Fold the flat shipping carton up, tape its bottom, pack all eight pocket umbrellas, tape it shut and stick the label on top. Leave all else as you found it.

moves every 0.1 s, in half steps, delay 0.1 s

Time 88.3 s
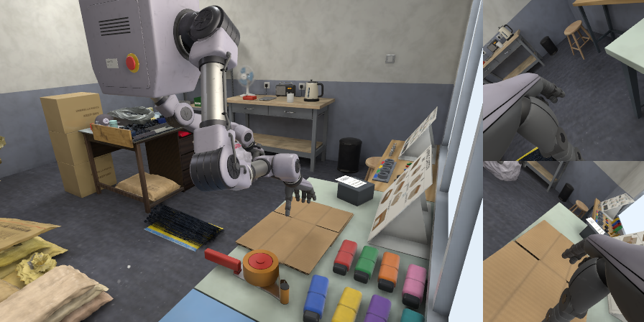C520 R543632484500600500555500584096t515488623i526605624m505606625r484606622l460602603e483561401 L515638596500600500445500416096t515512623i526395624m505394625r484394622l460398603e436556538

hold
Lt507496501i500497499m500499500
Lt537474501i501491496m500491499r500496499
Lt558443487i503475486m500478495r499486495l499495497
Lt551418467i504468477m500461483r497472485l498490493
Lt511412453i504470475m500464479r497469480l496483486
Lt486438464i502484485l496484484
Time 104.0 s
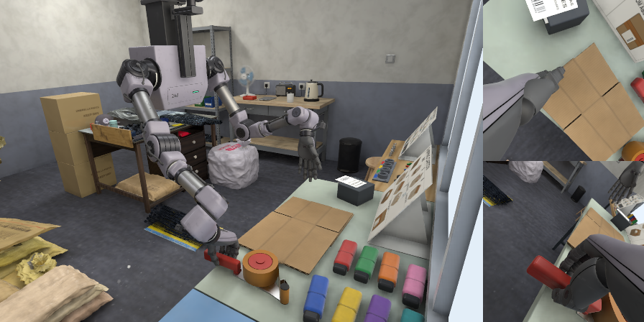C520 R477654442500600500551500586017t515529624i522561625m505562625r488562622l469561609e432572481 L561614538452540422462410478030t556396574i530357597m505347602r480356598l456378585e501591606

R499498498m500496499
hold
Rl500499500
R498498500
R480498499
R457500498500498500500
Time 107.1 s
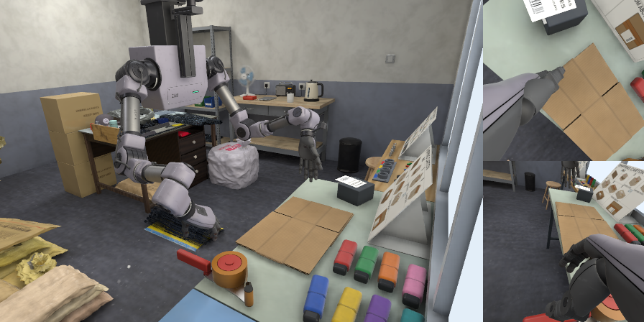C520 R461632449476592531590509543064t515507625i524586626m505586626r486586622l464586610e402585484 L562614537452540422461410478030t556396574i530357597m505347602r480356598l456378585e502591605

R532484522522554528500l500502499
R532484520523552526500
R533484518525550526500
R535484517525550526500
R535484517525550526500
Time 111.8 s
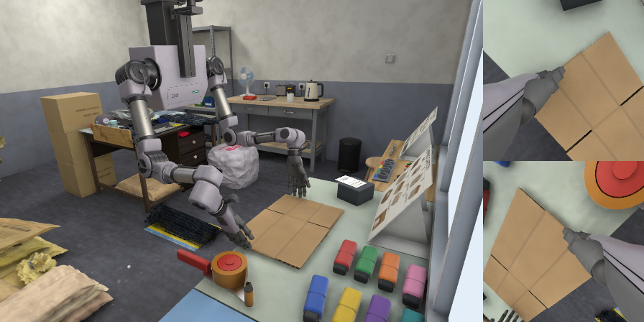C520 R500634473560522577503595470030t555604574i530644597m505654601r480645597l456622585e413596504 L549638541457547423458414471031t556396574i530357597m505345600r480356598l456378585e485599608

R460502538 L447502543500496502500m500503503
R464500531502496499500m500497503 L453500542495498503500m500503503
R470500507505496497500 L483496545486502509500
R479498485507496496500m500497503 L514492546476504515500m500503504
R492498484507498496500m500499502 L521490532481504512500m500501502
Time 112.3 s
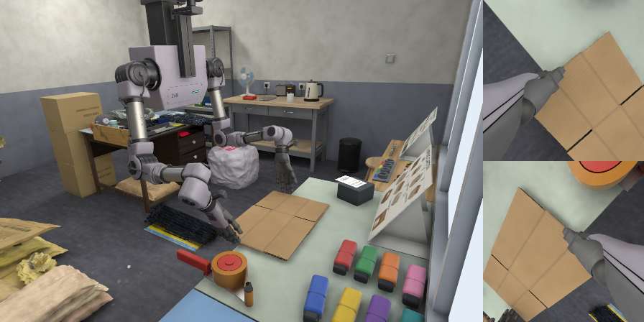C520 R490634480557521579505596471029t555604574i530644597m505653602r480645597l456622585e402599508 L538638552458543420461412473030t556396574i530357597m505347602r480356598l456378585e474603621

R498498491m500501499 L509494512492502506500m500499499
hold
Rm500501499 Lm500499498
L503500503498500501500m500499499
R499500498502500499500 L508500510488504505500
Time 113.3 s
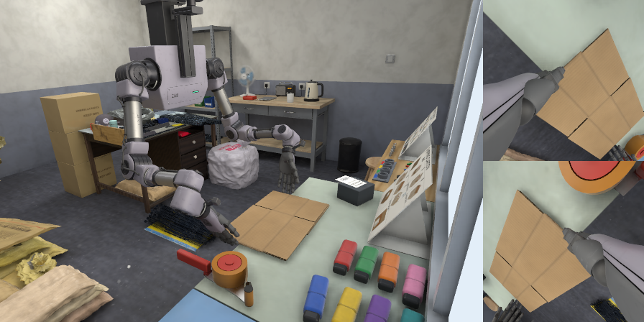C520 R487633476557512581511597479030t555604574i530644597m505653602r480645597l456622585e399597502 L542635559448514416475403500030t556396574i530357597m505347602r480356598l456378585e487599640

R509486514506498493500 L491486488491502504500
R504474507505498495500 L494476492491502504500
R503462507507498496500 L497462495
R503454505508498494500r500498503 L499452496493502504500
R501448504508498494500 L499448498491502504500m500505506r500502503
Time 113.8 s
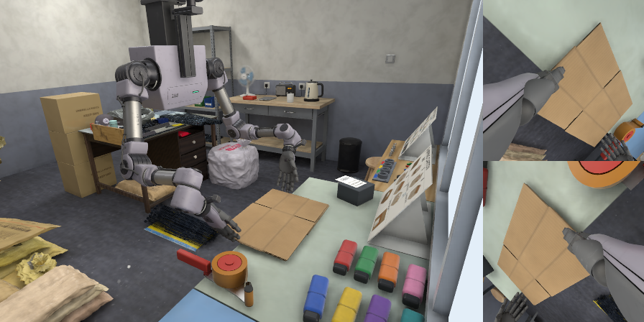C520 R488628478556506583514597483032t555604574i530644597m505658596r480647595l456622585e398596501 L541630558446506416478403507032t556396574i530357597m505342596r480354596l456378585e489598642

R501450502m500494507r500497504 L497450497491502504500m500506507
R503468505507500496500m500494508r500496504 L497468497r500503504
Rm500493509 L497488495m500507508r500502503
Rm500492509 Lm500507508r500503504
Rm500492510 Lm500507509r500504504
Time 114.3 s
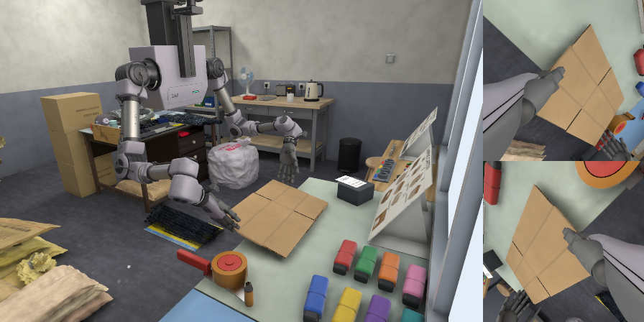C520 R488619478556504583516598485032t555604574i530644597m505658596r480646596l456622585e395595499 L542621559445504416479403509032t556396574i530357597m505342596r480354596l456378585e491597646

Rm500494506r500499501 L497500495495500503500m500504505r500502502
R496482507498502489500m500501499r500501499 L505478505491502496500m500499500r500499498
R490450518491504479500m500503496 L513446513483508484500m500498498
R490430526484506472500 L521426515479510477500
R498426526484508472500r500501499 L526420510479510477500
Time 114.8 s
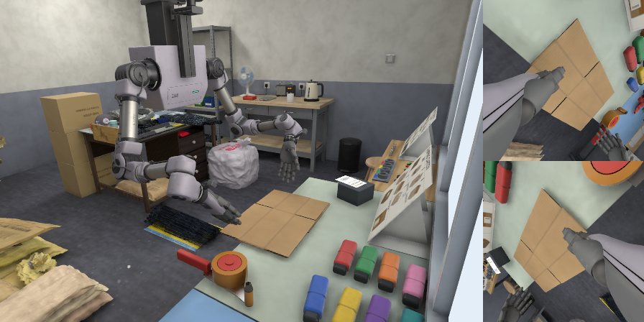C520 R488614480557501582524596483029t555604574i530644597m505651604r480644598l456622585e390595499 L542615559443500418475404517029t556396574i530357597m505348603r480356598l456378585e493595649

R510424517486508474500 L535420500481508477500
R524422510487506476500 L542422489482508479500
R539426499490504483500 L544428478487506485500
R550430489494504490500 L547430468492502492500
R556434482497502495500 L546434462497500497500
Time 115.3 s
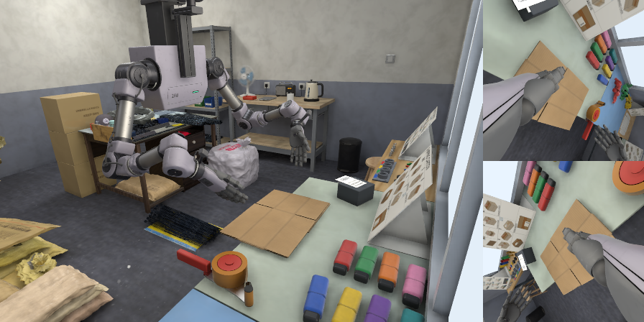C520 R492594484562499579542585468029t555604574i530644597m505653602r480645597l456622585e384595500 L551594558437499423460415534030t556396574i530357597m505347602r480355597l456378585e504588652

R558436479 L545434457
R562446473503500505500 L546444453503500505500
R563458468511500513500 L550460452509500512500
R566472464516500520500 L555472451516500520500
R567480460521500525500 L559480450521500525500
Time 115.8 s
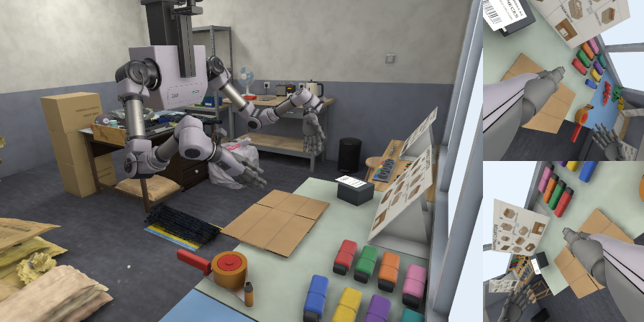C520 R508579478562498578540587470029t555604574i530644597m505653602r480645597l456622585e407592495 L564579547437498423462413533030t556396574i530357597m505347602r480355597l456378585e516584634

R569486459522502528500 L561486449522500528500
R569488459522502530500 L561488449524500528500
R550490473515500522500 L542490463518500519500
R523494489 L519494482508500508500
hold
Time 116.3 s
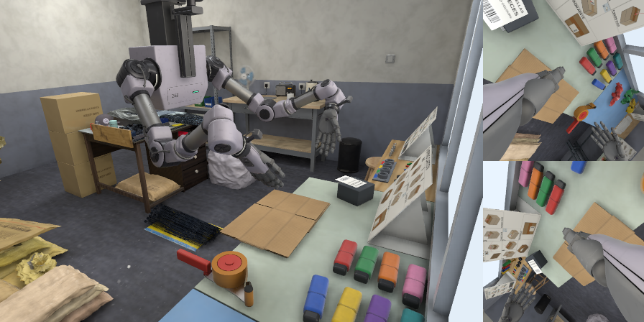C520 R525575467562498578518598488029t555604574i530644597m505653602r480645597l456622585e433579489 L579575534436498423484403516030t556396574i530357597m505347602r480355597l456378585e529567608

R495504503
hold
R485514503500500502500 L485516511505498497500
R458540513497498503500 L460542532510494492500
R435562522495498505500 L438564545514492491500
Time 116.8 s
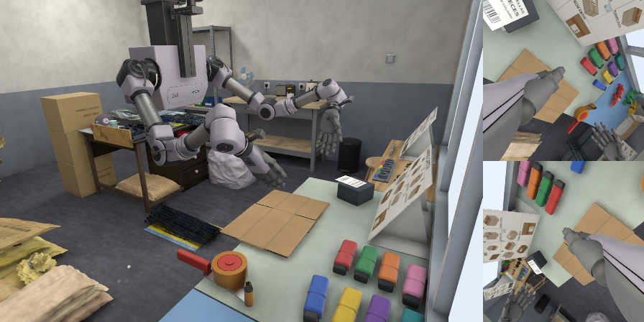C520 R524576467563499578517598488029t555604574i530644597m505653602r480645597l456622585e433579489 L578576534437500422484402514030t556396574i530357597m505347602r480355597l456378585e529568608

R433564523493498504500 L435566548514492491500
R438560520493498504500 L440562545514494491500
R438560518493498504500 L442562544515494489500
R436562520495496505500 L438564543514494491500
R433562521495496505500 L436566545514492491500
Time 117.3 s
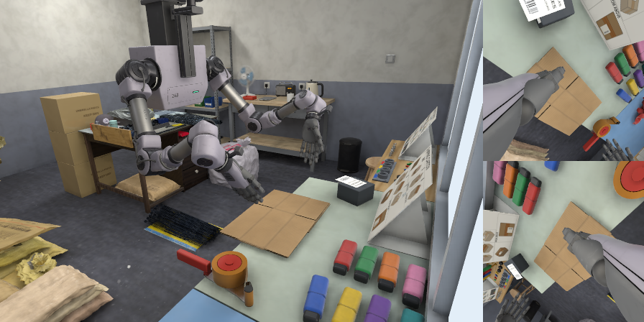C520 R509591472562506579513598483029t555604574i530644597m505653602r480645597l456622585e415590494 L564592545443515419475403500030t556396574i530357597m505347602r480355597l456378585e513587623

R438560520495498505500 L440564545514492491500
R440562521493498504500 L440564543513494489500
R450568519493498504500 L449570535512496491500
R465576516495498505500 L462578522509496496500
R485584511497500503500 L479584509
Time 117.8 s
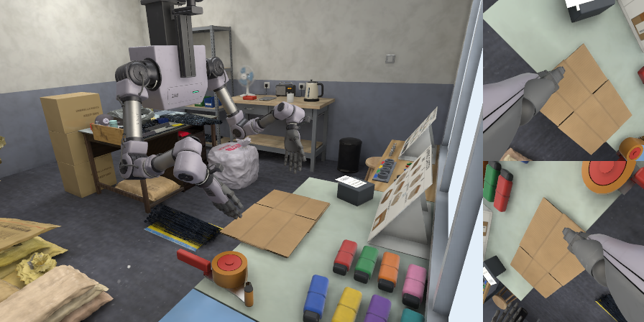C520 R491610479559514579509597476029t555604574i530644597m505653602r480645597l456622585e398596500 L547612558451532419466407484030t556396574i530357597m505347602r480355597l456378585e494598635

R500590510497500503500 L491588502
R504582509497500503500 L498580500498500500500
R506564508 L500564500496500501500
R503540505 L501538502
L501514502500500502500
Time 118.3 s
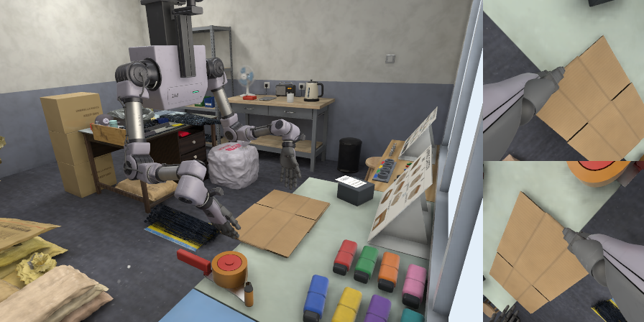C520 R490631481558517579507596475029t555604574i530644597m505653602r480645597l456622585e399599508 L544633559452531418466407485030t556396574i530357597m505347602r480355597l456378585e485600635

hold
hold
R500500498 L500500500498500500500
R499502494503498497500 L504502511486502507500
R498502491508496494500 L506506520476504515500
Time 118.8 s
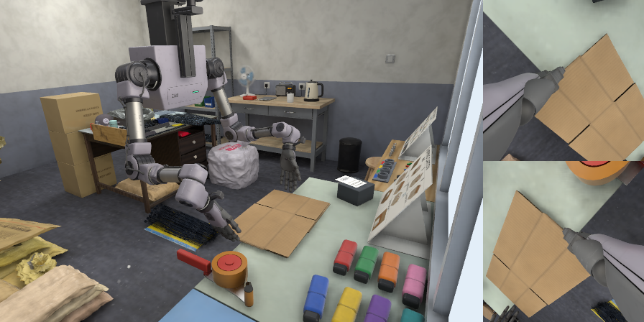C520 R490633481559517579507596474029t555604574i530644597m505653602r480645597l456622585e400599508 L544635559451530418467407485030t556396574i530357597m505347602r480355597l456378585e485600635

R500502498510496494500 L504504517474504514500
R505498503508498494500 L497500505478504513500
R506488508508498494500 L493490496486502509500
R506478510508498494500 L494478492488502505500
R504464507508498494500m500499502 L496466493491502504500
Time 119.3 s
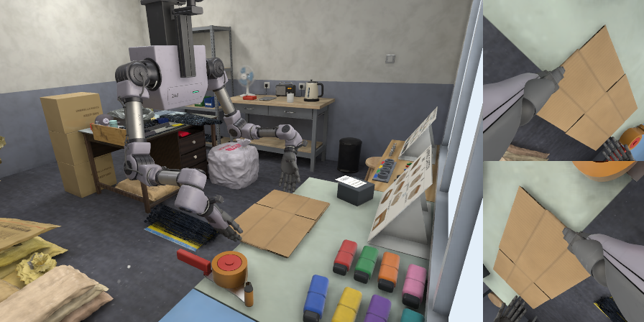C520 R490632481557508582513597481030t555604574i530644597m505655599r480645597l456622585e400598506 L544634562446509416477403504031t556396574i530357597m505345600r480355597l456378585e490598643

R503454507508498494500m500498503 L497454495493502504500
R503448505508498494500m500494507r500498503 L497446497493502504500
R501448502m500495506r500497504 L496446499491502504500r500502502
R503462505505498495500m500495507 L497462497r500502503
R503484505505498495500m500492510r500496504 Lm500506508
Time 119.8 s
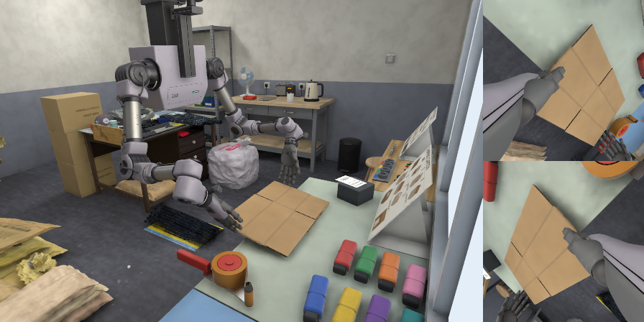C520 R490621481556504582515598484032t555604574i530644597m505658596r480647595l456622585e397597502 L544622562445504416479403509032t556396574i530357597m505342596r480354596l456378585e493595649

R503496505m500491511 Lm500507509r500503504
Rm500492510 Lr500503503
Rm500493508 Lm500507507r500502502
Rm500501499r500501499 Lm500500499r500499499
Rm500503496 L500500500500500502500m500498497
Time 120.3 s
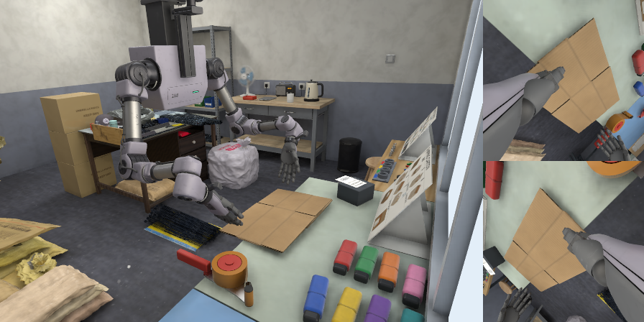C520 R490619482556502583517598486028t555604574i530644597m505650606r480643599l456622585e396597502 L543620561445502417480403511029t556396574i530357597m505349605r480357599l456378585e493595649

L502500500m500497497r500499499
R494506507495506503500r500501499 L509506498510502494500
R488512516490512508500m500501499 L517512496522504485500
R485514519489516512500 L522514495529504480500
R487514520489516512500 L522516493532504479500
